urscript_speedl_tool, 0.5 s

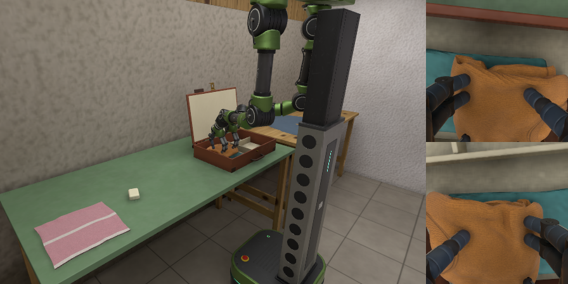R 116 590 1539, -5 100 -6, 74 0 -68, 63, tips 0 -41 146, 12 39 147, -12 39 147. L 44 590 1461, 5 100 6, -74 0 68, 63, tips 0 41 146, 12 -39 147, -12 -39 147. Base. Camera 665, 1 35 94, 100 -2 0

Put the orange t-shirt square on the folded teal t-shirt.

speedl(in_tool([0.001, 0.000, 0.025, 0.00, 0.00, 0.00]), a=5) # right
rq_move(126) # right
set_thumb([0.000, 0.000, 0.000]) # right
set_index([0.000, 0.000, 0.000]) # right
set_middle([0.000, 0.000, 0.000]) # right
speedl(in_tool([0.002, 0.000, 0.025, 0.00, 0.00, 0.00]), a=5) # left
rq_move(125) # left
set_thumb([0.000, 0.000, 0.000]) # left
set_index([0.000, 0.000, 0.000]) # left
set_middle([0.000, 0.000, 0.000]) # left
set_base([0.000, 0.000, 0.000])
